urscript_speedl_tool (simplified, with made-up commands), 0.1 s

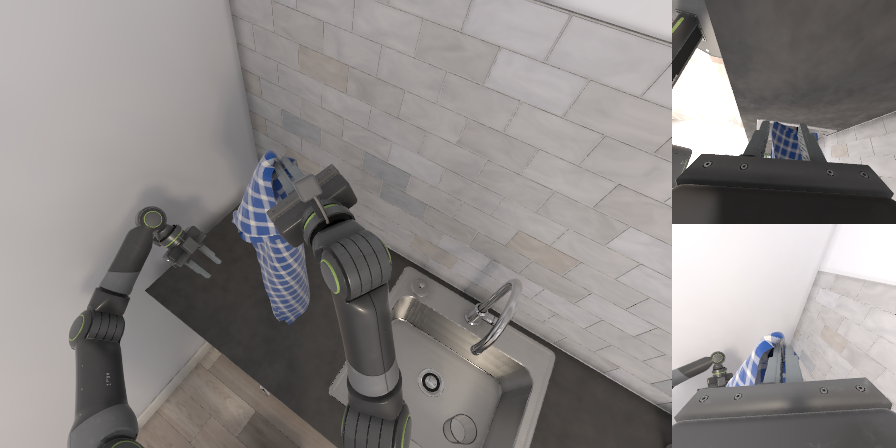R -56 395 367, -48 16 86, 78 -36 51, 4. L -309 918 457, 64 71 -29, 41 0 91, 40. Camera 1267, 5 83 56, 100 -6 0

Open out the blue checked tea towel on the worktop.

right: speedl(in_tool([0.000, 0.000, 0.000, 0.00, 0.00, 0.00]), a=5)
right: rq_move(242)
left: speedl(in_tool([0.000, 0.000, 0.000, 0.00, 0.00, 0.00]), a=5)
left: rq_move(162)
